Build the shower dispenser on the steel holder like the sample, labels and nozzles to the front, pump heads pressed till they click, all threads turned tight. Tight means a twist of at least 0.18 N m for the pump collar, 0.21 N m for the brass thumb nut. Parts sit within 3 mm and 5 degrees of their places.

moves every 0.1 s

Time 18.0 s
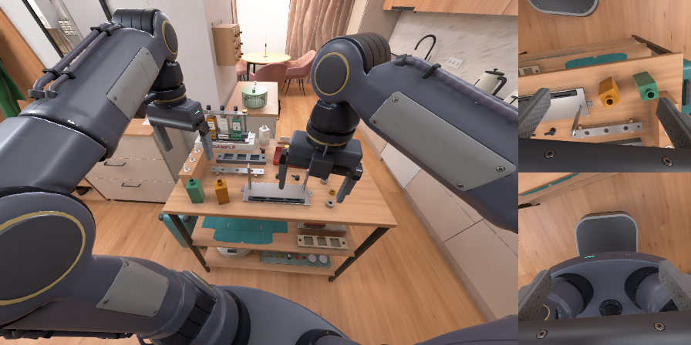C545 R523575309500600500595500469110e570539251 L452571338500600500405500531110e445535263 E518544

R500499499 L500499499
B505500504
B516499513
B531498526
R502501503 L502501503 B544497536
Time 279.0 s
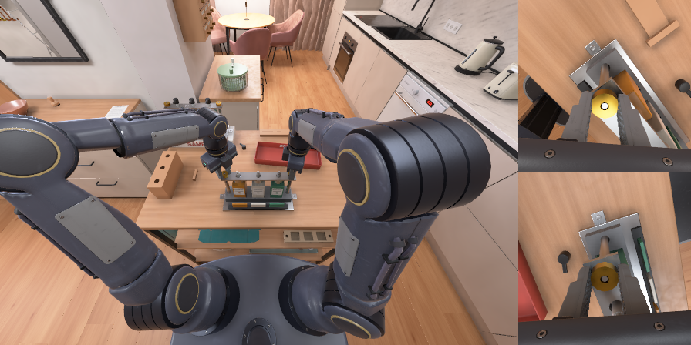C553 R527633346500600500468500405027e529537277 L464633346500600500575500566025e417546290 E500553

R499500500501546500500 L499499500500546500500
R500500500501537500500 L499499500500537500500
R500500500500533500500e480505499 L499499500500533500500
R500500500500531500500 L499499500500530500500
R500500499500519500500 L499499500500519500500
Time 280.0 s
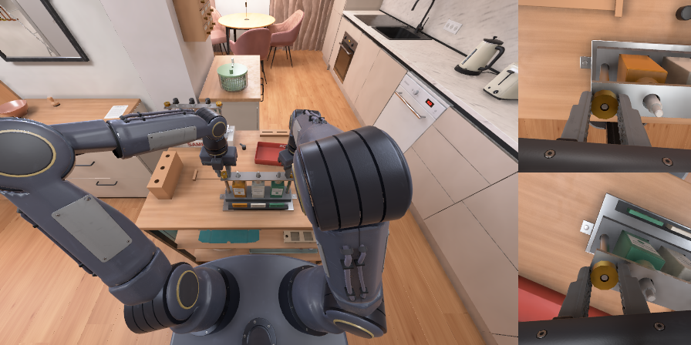C553 R527633346499600501410500457027e518540275 L464633346501600500600499496026e413548291 E500553

R500500498500513500500
R500500499500510500500
R500500499500504500500
hold
hold
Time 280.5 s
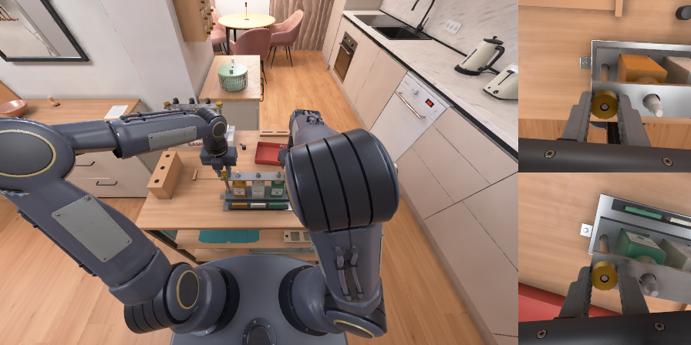C553 R527633346500600501405500468026e516541275 L464633346501600500600499496026e414548291 E500553

R500500499500508500500
R500500499500514500500
R500500499500510500500
hold
hold
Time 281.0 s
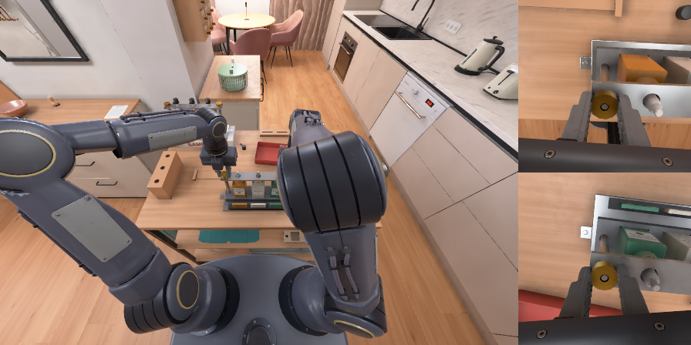C553 R527633346500600501402500480025e514541275 L464633346501600500600499495026e413548291 E500553

R500499498500502500511 L499499499500501500511
hold
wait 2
R500499499
hold
hold
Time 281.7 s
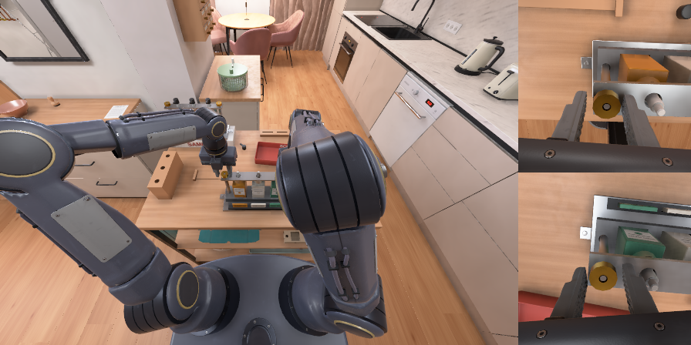C553 R527633346500600501402500481036e514542275 L464633346501600500600499495037e414548291 E500553

hold
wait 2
R501500499 L502500499
hold
L502499499
hold
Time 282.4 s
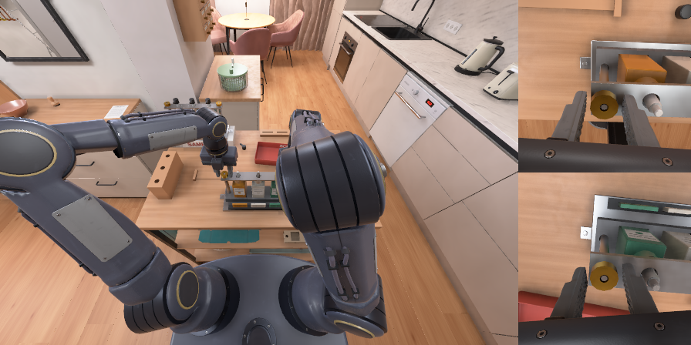C553 R527633346500600501402500481036e514542275 L464633346501600500600499495037e414548292 E500553

hold
hold
R503489498 L500488500500500501500
R507479497499497500500 L501479504500499501500
R522478493499490500500 L505484521503494502500
R538482489500483500500 L509496540506490504508
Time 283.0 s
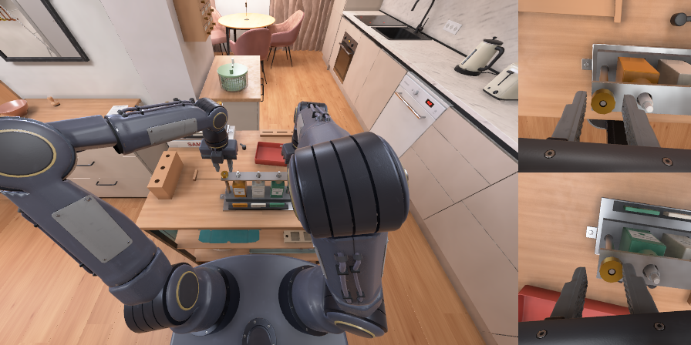C553 R531626345500600500403500475036e519539273 L465627350499600502600501498037e416548293 E500553

R551485487500478500500 L512510551508487505500e517518538
R554488485500475500500 L512520553509486504500
R556489484500474500500 L511525555510486504500
R557491483500474500500 L511525555511487504500
R557493483500474499500 L511525554511487503500
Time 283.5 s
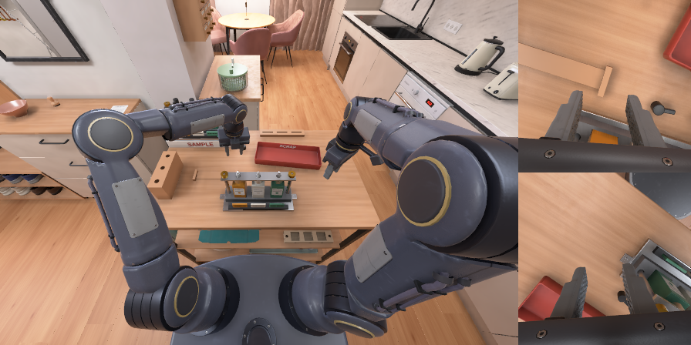C553 R560620337499600500425500434036e544533265 L471637379489598516597507524045e428559313 E500553

R556494484500474499500 L510525554511487502500
R555495484500474499500 L510526554511487502500
R555497484500475500500 L510526553511487501500
R551498484499476500500 L509526548511488501500
R545499486500479499500 L508526541510490501500
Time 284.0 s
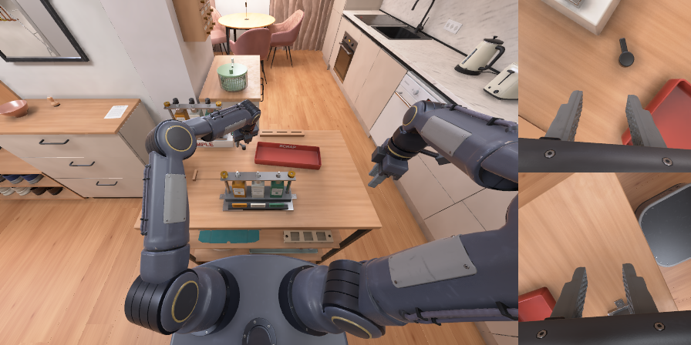C553 R590618328499600500464500407036e566534258 L476651408480593530588504548045e445576328 E500553

R533499489500483499500 L505523529507493501500
R521499492500489499500 L502517517504496500500
R510499495500494499500 L500510509
R502499498500498500500 L499503502502500500500
hold
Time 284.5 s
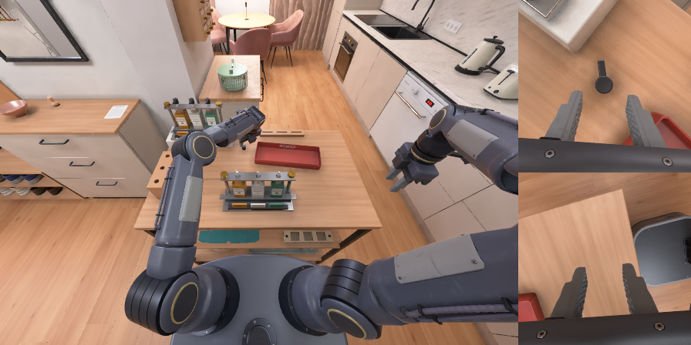C553 R601618325500600500482500402036e569535258 L478659417477591535584501554045e452586332 E500553

hold
hold
hold
R498499498
R497498498 L498499500
R497498498
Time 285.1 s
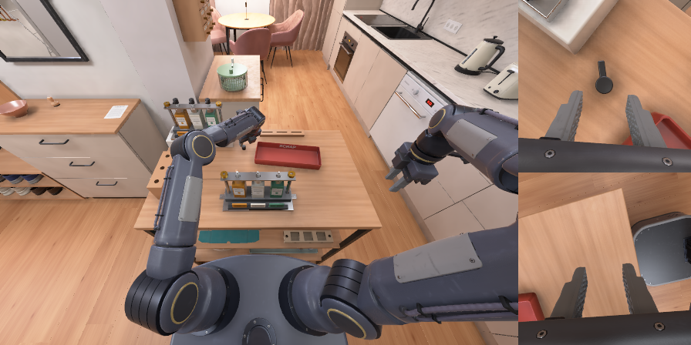C553 R601618325500600500482500402036e569535258 L478659418477590536584500554045e452586332 E500553

hold
hold
L497508501
L494516505500499499500
L493521507
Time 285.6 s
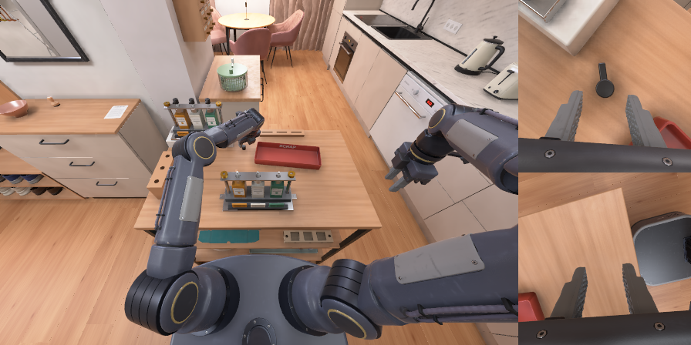C553 R601618325500600500482500402036e569535257 L477663419477591535584500554045e452589333 E500553

L494521507
L495517505
L496511503
L497506501
hold
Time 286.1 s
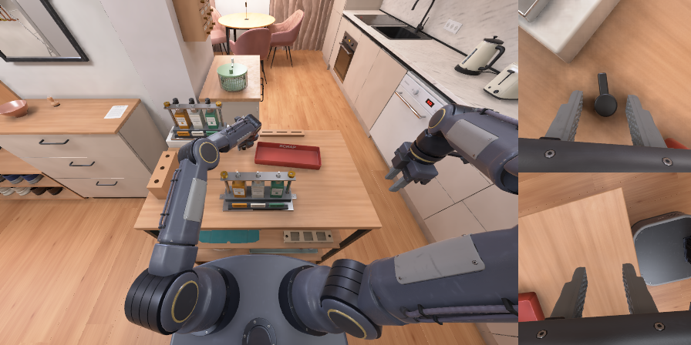C553 R601618325500600500482500402036e569535257 L475671422477591535584500555045e453595335 E500553

hold
L500499499500500500465
hold
hold
hold
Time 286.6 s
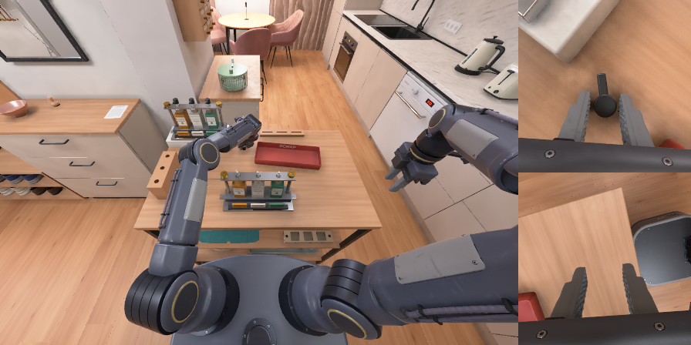C553 R601618325500600500482500402036e569535257 L475671422477591535584500555023e453595335 E500553

hold
hold
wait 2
L498492494500495500500
L498484487500489500500
L498476476500480500500
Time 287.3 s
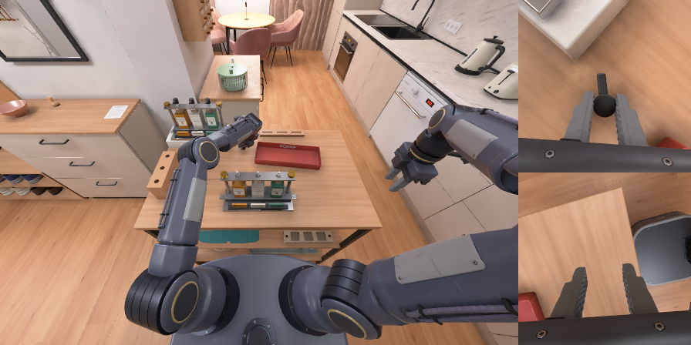C553 R601618325500600500482500402036e569535257 L475668420474591533579500561022e453593334 E500553

L498472465500471500500e503478493
L497467457500464500500e505476492
L497464452499459500500
L498463449499457500500
L498464448499457501500
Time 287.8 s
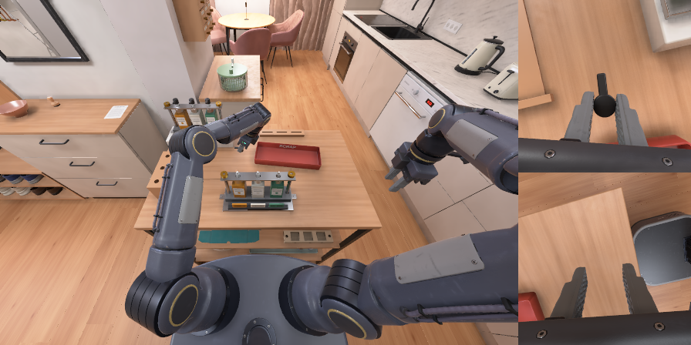C553 R601618325500600500482500402036e569535258 L473651397459591510524499597022e455578328 E500553

L499463447499456500500
L500464448499456500500
L501464447499455500500
L501466448499455500500
L502468449499456500500
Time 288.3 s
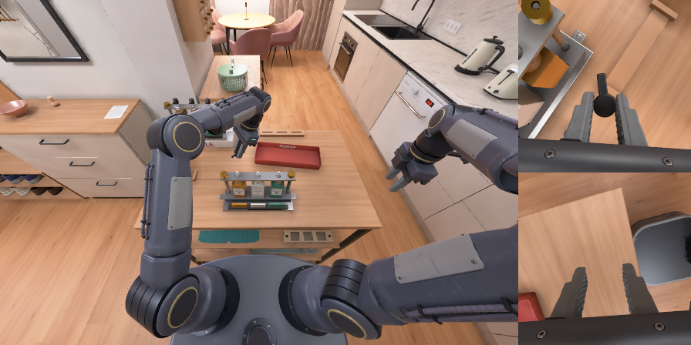C553 R601618325500600500482500402036e569535258 L474632369465591477444499583022e451564319 E500553

L503470450499457500500
L503477454499460500500
L503485460499465499500
L503491469499473499500
L502495479500481500500e487491488
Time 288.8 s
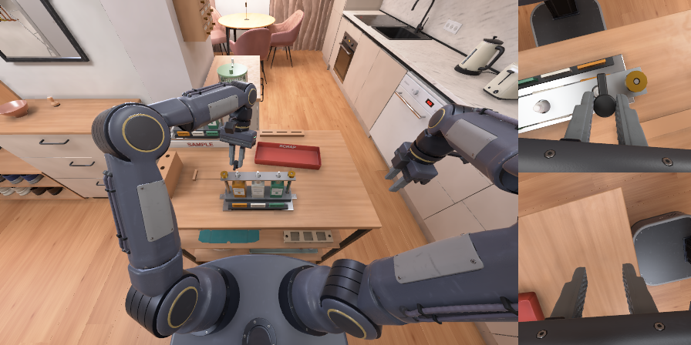C553 R601618325500600500482500402036e569535258 L476621347487591459405500530022e441551307 E500553

L501498489500490500500
hold
hold
L500505500500499499500
L500511500
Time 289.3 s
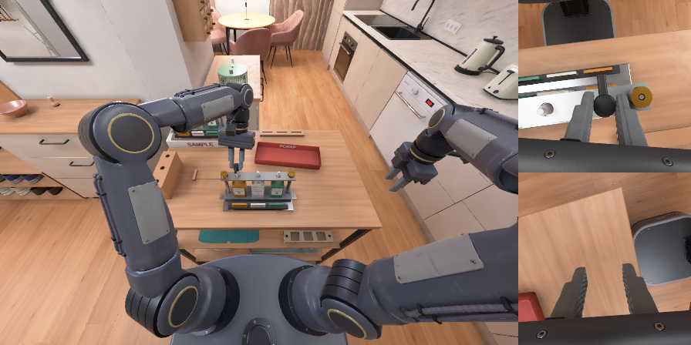C553 R601618325500600500482500402036e569535258 L476622345491590458402500521022e439550306 E500553

L499514500500499500500
L499514499
L499508499
L499504499
hold
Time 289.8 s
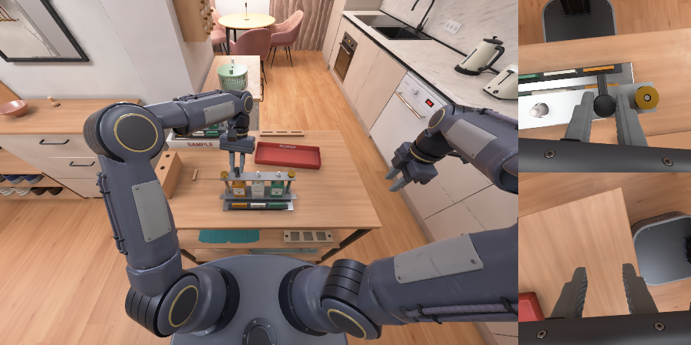C553 R601618325500600500482500402036e569535258 L476627345492590458402500520022e439551307 E500553

hold
L499509499
L499514499
L499516499
L499516499
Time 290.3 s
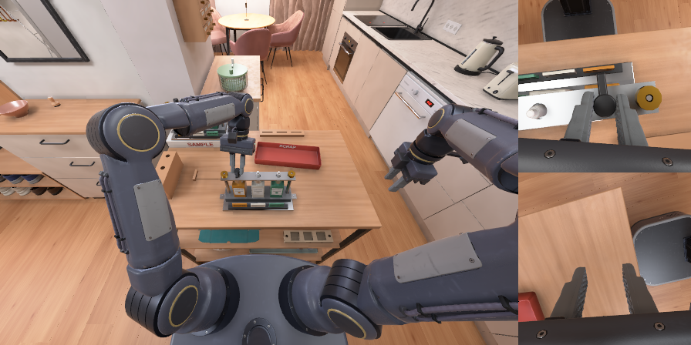C553 R601618326500600500482500402036e568535259 L476629346492590458402500520022e439552308 E500553

L499514500
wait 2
L499511499
L499510499
L499505499
L499500499501500500511
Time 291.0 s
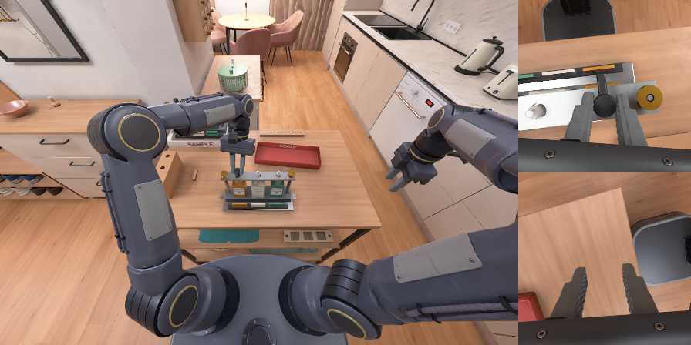C553 R601618326500600500482500402036e568535259 L476629345492590458402500520022e440552309 E500553

L499499499
L499499499
hold
hold
hold
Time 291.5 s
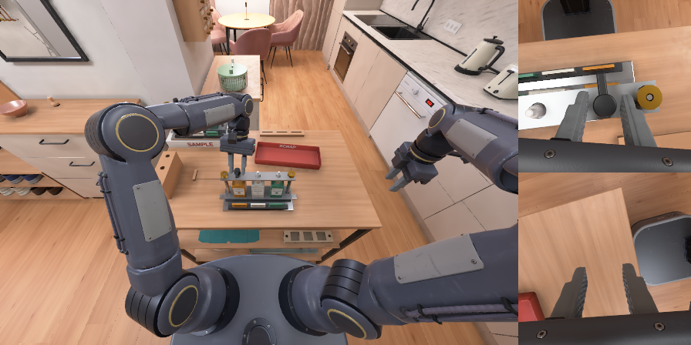C553 R601618325500600500482500402036e569535258 L476629345491590458402500520033e439552308 E500553

hold
hold
L499489500501500499500
L499481505502503499500
L502490524504515496500
L505507542506528494511
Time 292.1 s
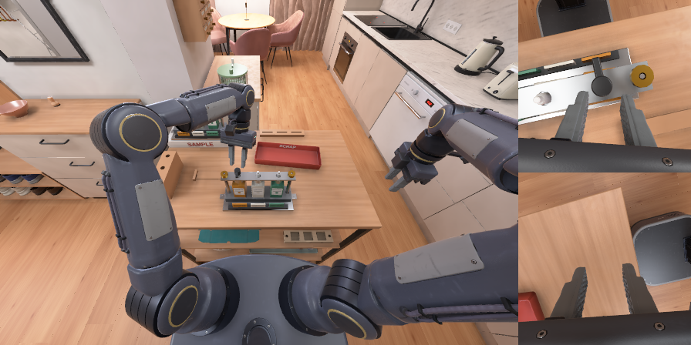C553 R601618325500600500482500402036e569535258 L477625353490593464406503535033e440552309 E500553

L512526545507534494500
L519539540507535495500
L526546528506534497500
L531548519505533498500
L534545511504529499500
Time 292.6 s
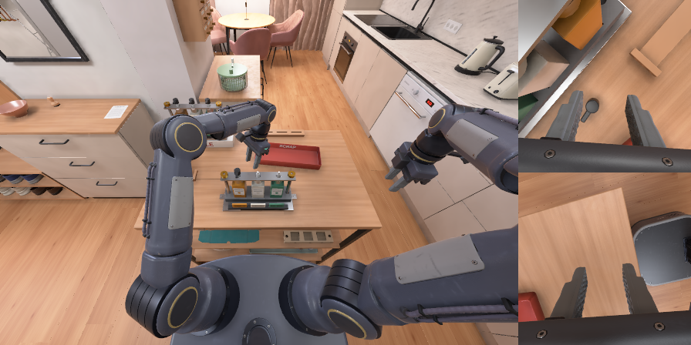C553 R601618325500600500482500402036e569535257 L490647369479596483445503583044e452566321 E500553

L531538505504523499500
L525531501503517500500
L516521499502511500500
L508510499501506500500
L502503499
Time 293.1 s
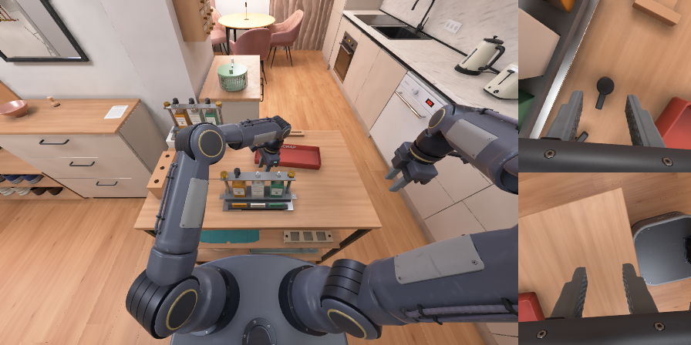C553 R601618325500600500482500402036e569535258 L500659370476597491466500594044e461574324 E500553

hold
hold
L497508498
L494517498
L493522498500501499500
L493522497
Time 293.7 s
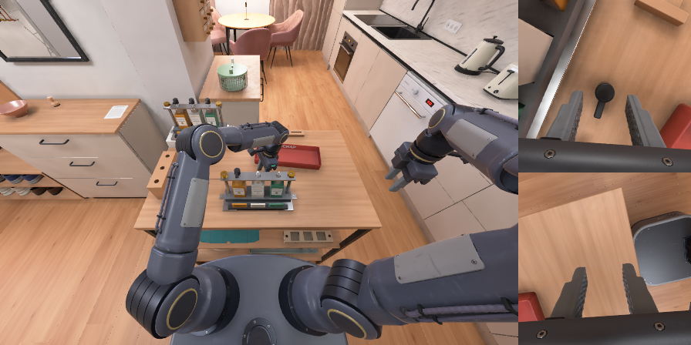C553 R601618325500600500482500402036e569535258 L498665370476597491467500594044e461576325 E500553

L494518497500500500500
L496513498
L498507499
hold
hold
L499499499500500500466
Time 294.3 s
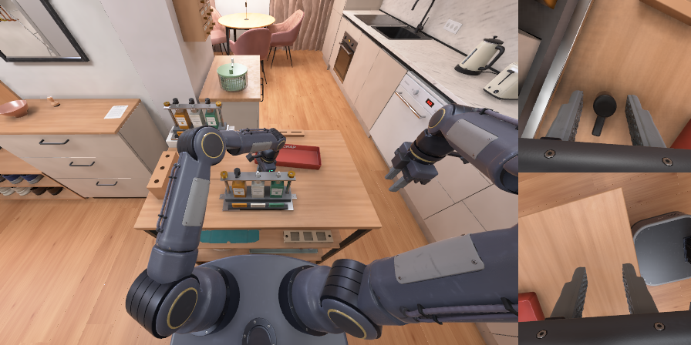C553 R601618325500600500482500402036e569535258 L497672369476597491467500594044e461578327 E500553

hold
L499499499
hold
hold
hold
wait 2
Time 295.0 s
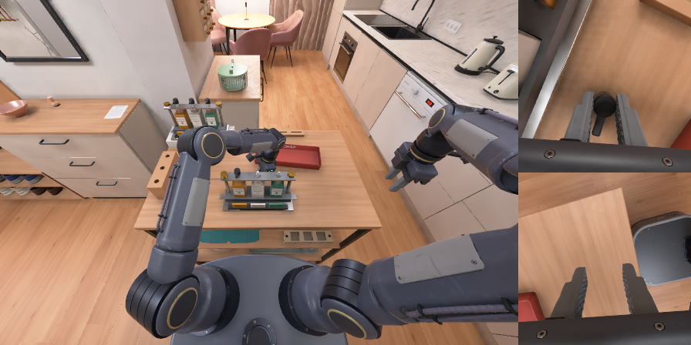C553 R601618325500600500482500402036e569535258 L497672369476597491467500594022e461578327 E500553

L501489499501503500500
L505478498501507500500
L511466497500514500500e500488493
L517457496500522500500
L522450493500531500500
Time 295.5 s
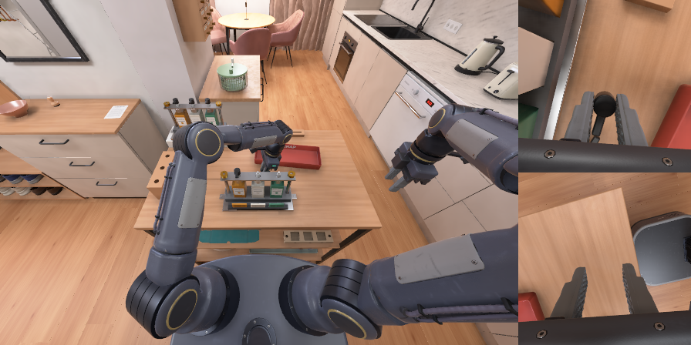C553 R601618325500600500482500402036e569535257 L501658369475597497487500599022e461572323 E500553

L526447489500540500500
L524448484500544500500
L519453480500545500500
L514456476500547500500
L508462473500547500500
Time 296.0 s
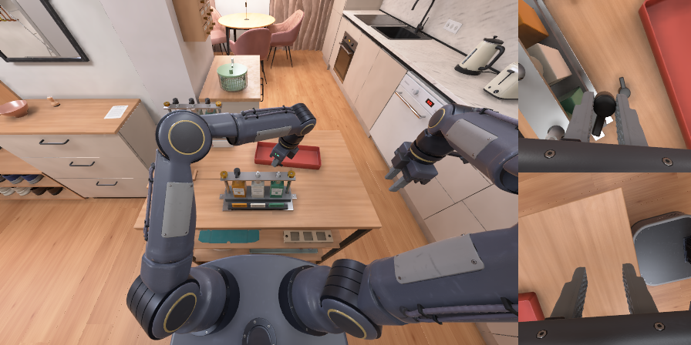C553 R601618325500600500482500402036e569535258 L513631360480597517564500577022e458558313 E500553

L503472471500543500500
L499481472500537500500e472486487
L497489476500529500500
L497494482500521500500
L498497490500511500500
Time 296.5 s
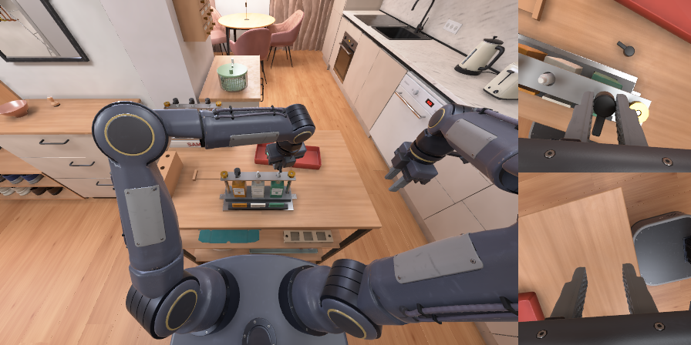C553 R601618325500600500482500402036e569535258 L514622347494596526597499523022e445550305 E500553

hold
hold
L499505499499499500500
L500511498
L500515499
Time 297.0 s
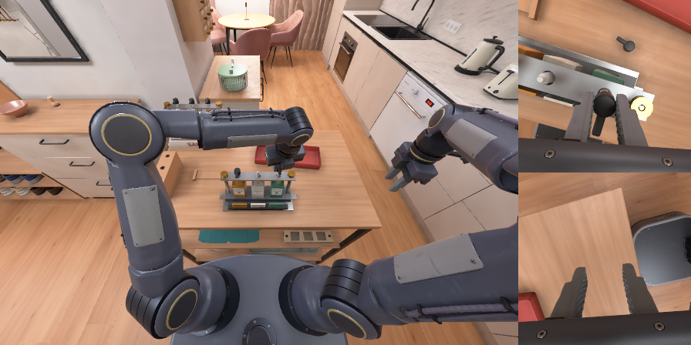C553 R601618325500600500482500402036e569535258 L514624346495597525598500521022e445550306 E500553

L499514499
L499508499
hold
L498503499
hold
L499504499
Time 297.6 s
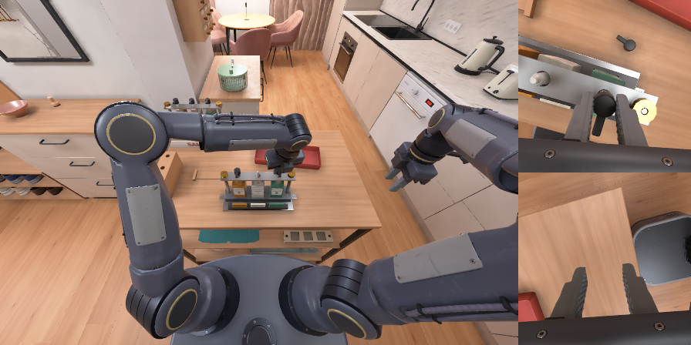C553 R601618325500600500482500402036e568535258 L514627346495597525598499521022e445551307 E500553

L499509499
L498514499
L498516498
L498514498
L498515499
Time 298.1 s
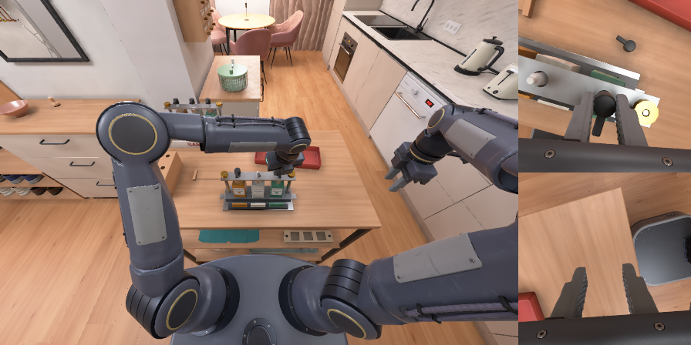C553 R601618326500600500482500402036e568535259 L514629347495596527598499521022e446551307 E500553

hold
hold
hold
L498506499
L498501499498500501511
L498499499
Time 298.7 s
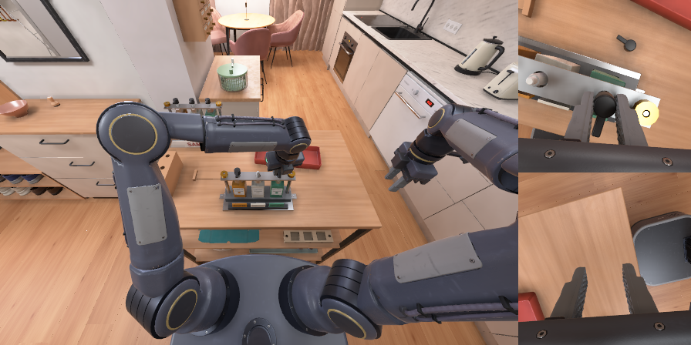C553 R601618326500600500482500402036e568535258 L514629346495596526598500521022e446551307 E500553

hold
hold
L499500498
hold
hold
hold
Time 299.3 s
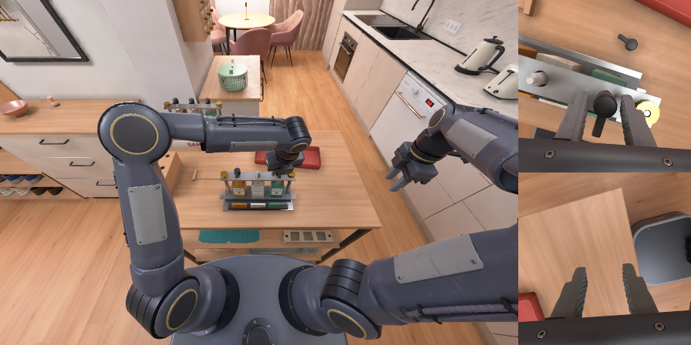C553 R601618325500600500482500402036e569535258 L514629346494597525598500521033e446551307 E500553

L499488500
L498479502500497499500
L495485512498483498500
L493497522496469497500
L494507528496460497500
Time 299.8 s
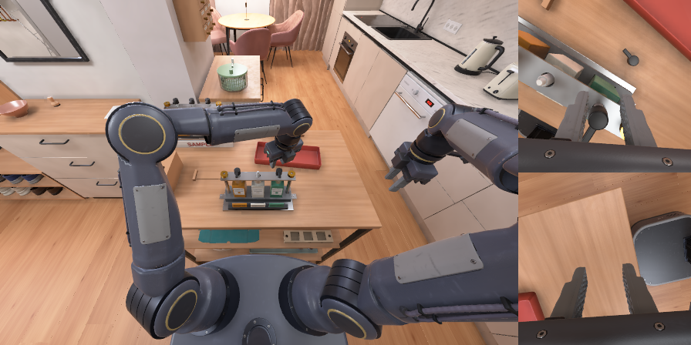C553 R601618325500600500482500402036e569535258 L512624353490598519586499551033e448552308 E500553

L497513527497457499511
L503521525498455500500
L509529522499455501500e534530522
L515539518499456503500
L518546515500459504500
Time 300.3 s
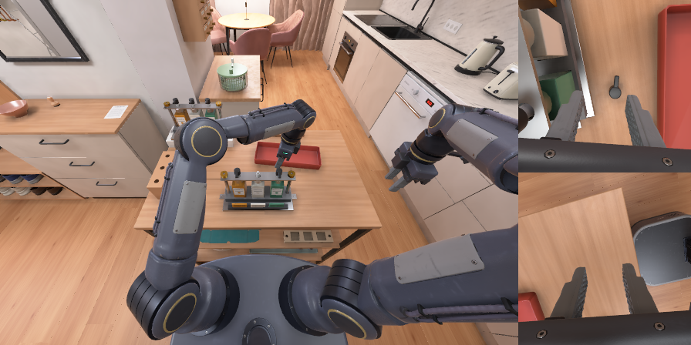C553 R601618325500600500482500402036e569535258 L517640366479598502519503598044e465566318 E500553

L519546510502467504500
L517542506502475503500
L512533502501483502500
L508525501501490501500
L503512500501495500500
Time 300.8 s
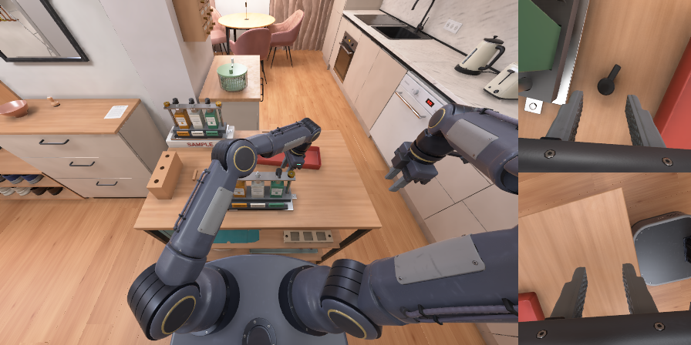C553 R600618325500600500482500402036e569535257 L525659368475597495483501599044e480583322 E500553

L500503499
hold
hold
L497508499501502500500
L494517499501503500500
L492521499
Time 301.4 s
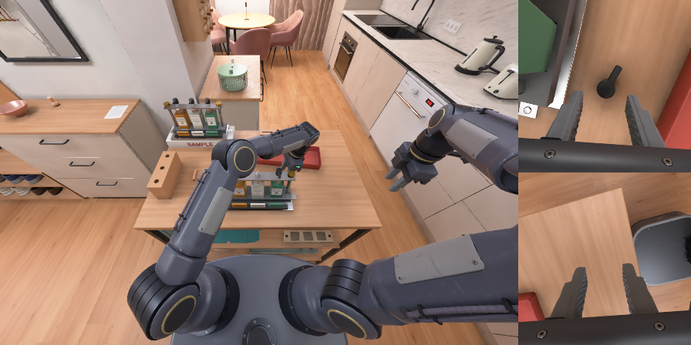C553 R600618325500600500482500402036e569535258 L524663368474597496484500599044e480584323 E500553

L493521499500501500500
L494518499
L495513499
L498506499
hold
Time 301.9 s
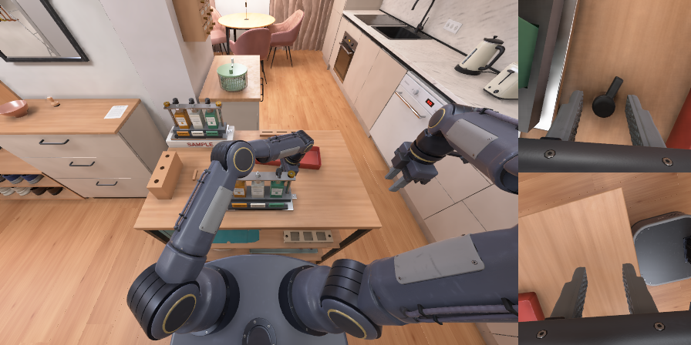C553 R601618325500600500482500402036e569535257 L521671368474597496485500599044e479587325 E500553

hold
L499499499500500500466
hold
hold
hold
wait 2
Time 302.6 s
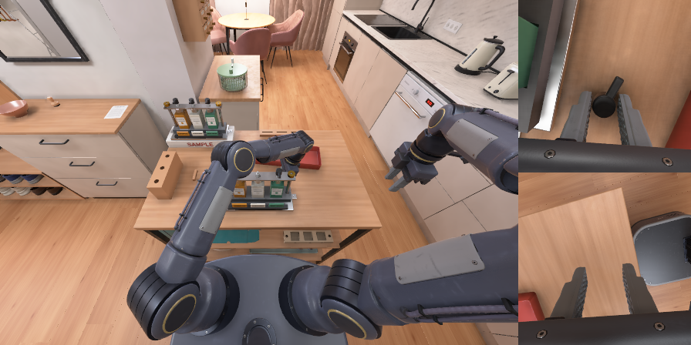C553 R601618325500600500482500402036e569535258 L521672368474597496485500599022e479587325 E500553

hold
hold
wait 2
L494490499500495499500
L488480499500488499500
L478470500500479500500
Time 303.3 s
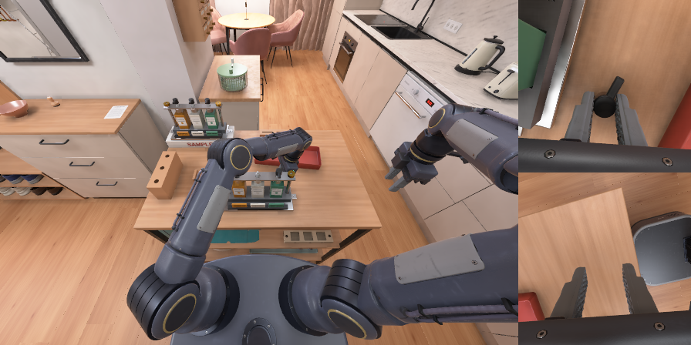C553 R600618325500600500482500402036e569535257 L519667369475597494477500597021e476584325 E500553

L471463500500469500500
L466453498500460500500
L466449493499456500500
L470448486499455500500e466469489
L473447480500453500500
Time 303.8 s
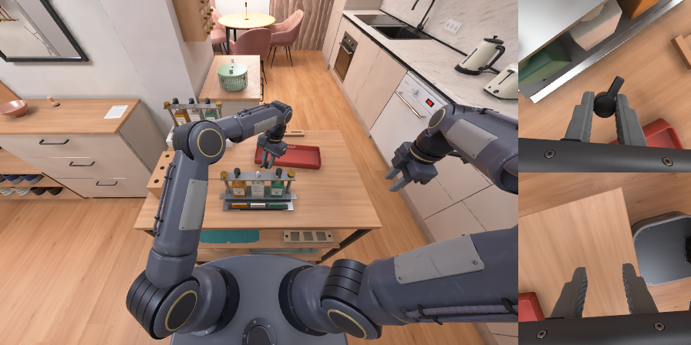C553 R601618325500600500482500402036e569535257 L503643366486597479417500556021e460568321 E500553

L480452474500454500500
L484456469499453500500
L490468466499457500500
L494478466499461500500
L497488472499469500500
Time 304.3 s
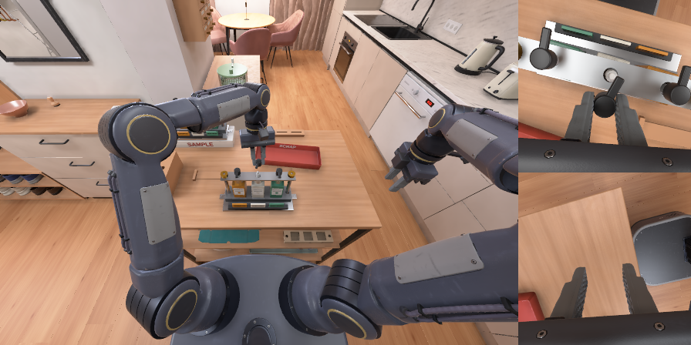C553 R601618325500600500482500402036e569535258 L496623350506597475403500478021e445549304 E500553

L497494480499478500500
L498498489500489500500
L499499496
L500499499500500500500
L500499499
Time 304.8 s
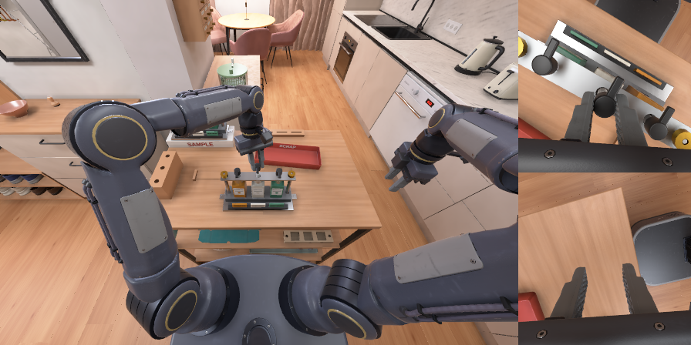C553 R601618325500600500482500402036e569535258 L495621345511597477409500458021e442545299 E500553

L499501499
L500505499500500500500
L500511499
L500514499
L500514499
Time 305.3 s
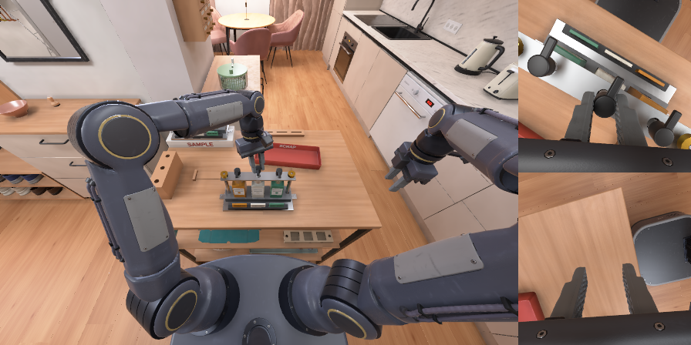C553 R601618325500600500482500402036e569535258 L495626345511597476409500458021e442546300 E500553

L499508499
L499504499
hold
hold
L499509499
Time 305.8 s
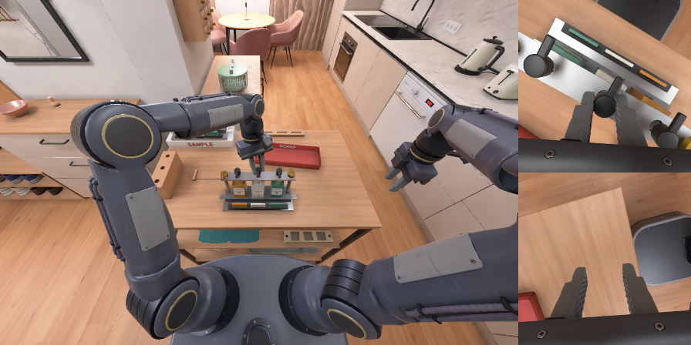C553 R601618325500600500482500402036e569535258 L496627346511597477409500458021e443546301 E500553

L499514499
L499516499
L499514499
L499515499
hold
hold
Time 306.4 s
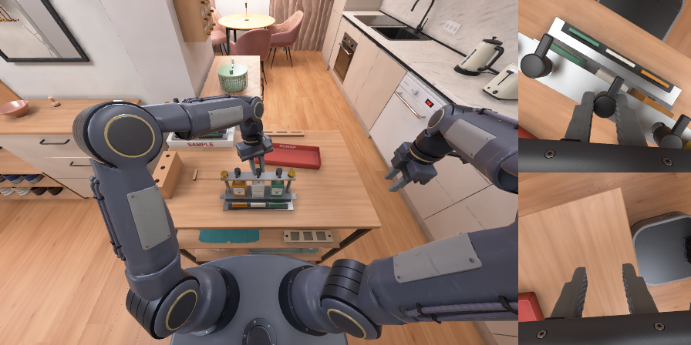C553 R601618326500600500482500402036e569535259 L496629346512597477409501458021e443547302 E500553

L499507499
L499501499500499501511
L499500498
L499500498
hold
